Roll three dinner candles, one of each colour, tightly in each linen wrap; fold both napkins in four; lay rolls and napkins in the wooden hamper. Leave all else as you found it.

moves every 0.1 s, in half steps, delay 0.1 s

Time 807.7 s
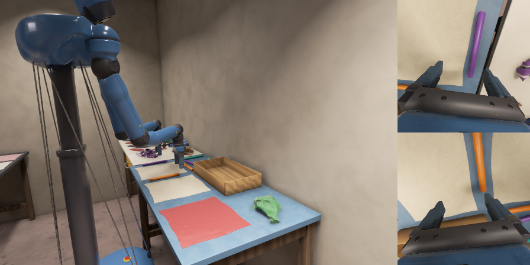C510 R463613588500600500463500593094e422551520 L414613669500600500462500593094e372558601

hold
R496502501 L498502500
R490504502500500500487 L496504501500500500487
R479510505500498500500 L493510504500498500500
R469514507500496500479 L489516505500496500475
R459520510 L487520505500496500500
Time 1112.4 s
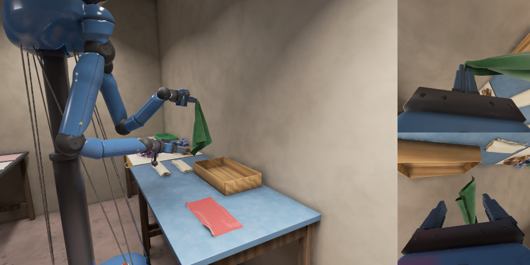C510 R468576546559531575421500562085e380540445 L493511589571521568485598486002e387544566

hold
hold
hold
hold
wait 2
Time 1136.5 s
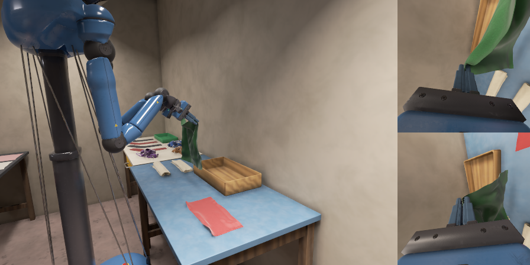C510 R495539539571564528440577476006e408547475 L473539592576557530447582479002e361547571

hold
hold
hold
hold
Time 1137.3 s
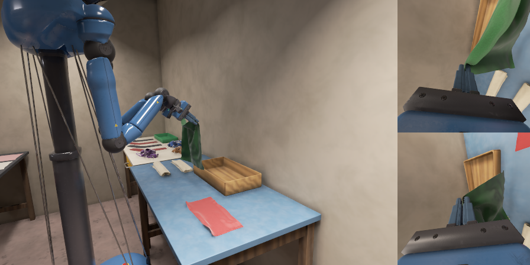C510 R495539539571565528440576476006e408547475 L473539592576557530447582479002e361547571

hold
hold
hold
hold
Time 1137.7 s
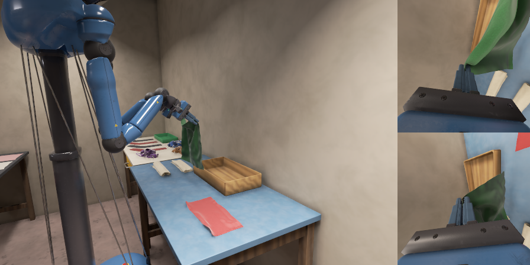C510 R495539539571564528440576476006e408547475 L473539592576557530447582479002e361547571

hold
hold
hold
hold
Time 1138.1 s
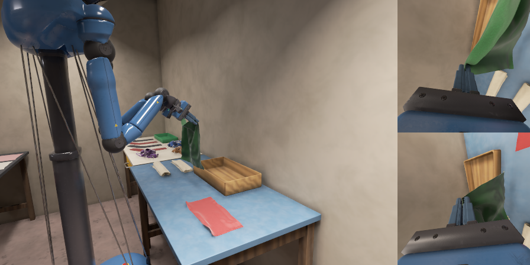C510 R495539539571564528440577476006e408547475 L473539592576557530447582479002e361547571

hold
hold
hold
hold
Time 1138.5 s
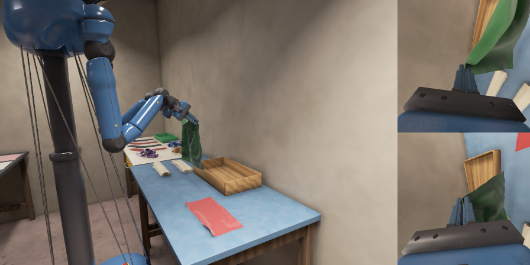C510 R495539539571564528440576476006e408547475 L473539592576557530447582479002e361547571

hold
hold
hold
hold
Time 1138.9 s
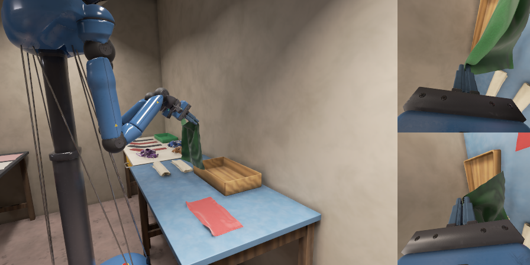C510 R495539539571564529440577476006e408547475 L473539592576557530447582479002e361547571

hold
hold
hold
hold
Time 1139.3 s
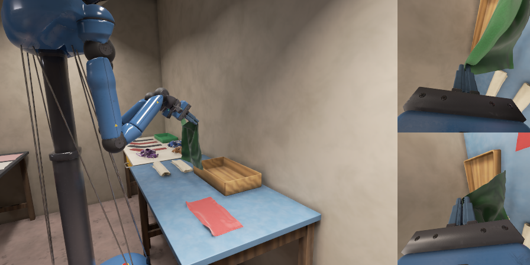C510 R495539539571564529440577476006e408547475 L473539592576557530447582479002e361547571

hold
hold
hold
hold
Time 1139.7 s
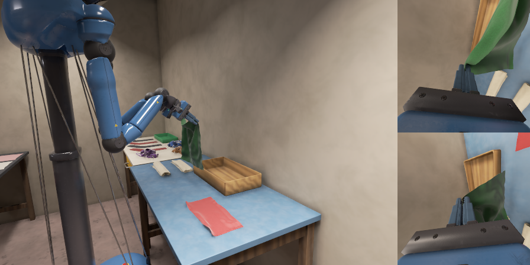C510 R495539539571564529440577476006e408547475 L473539592576557530447582479002e361547571

hold
hold
hold
hold
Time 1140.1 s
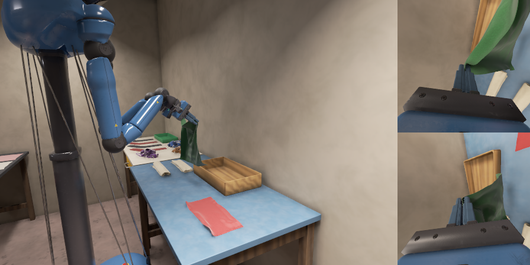C510 R495539539571564528440576476006e408547475 L473539592576557530447582479002e361547571

hold
hold
hold
hold
